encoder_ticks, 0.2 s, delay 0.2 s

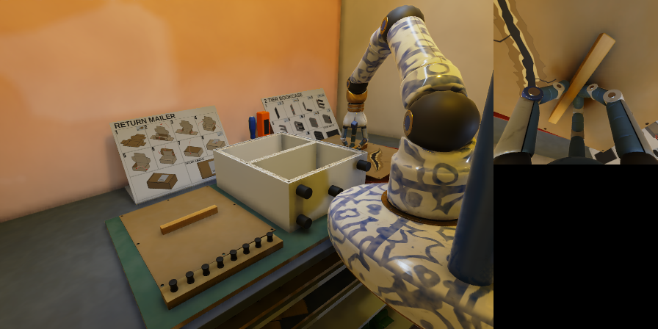R joints 49 51 11 75 -11 54 -38, 474 -388 75, 0 -1 -100, 100 2 0, 10, tips 0 -19 147, 6 8 143, -5 8 144. Torso joints 584. Base. Camera -130 567 434, 76 -54 -35, -60 -80 -7
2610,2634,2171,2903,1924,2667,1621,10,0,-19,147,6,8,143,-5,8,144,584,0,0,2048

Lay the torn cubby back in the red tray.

2608,2668,2165,2907,1920,2628,1622,0,0,5,134,-11,-6,130,11,-7,129,584,0,0,2048
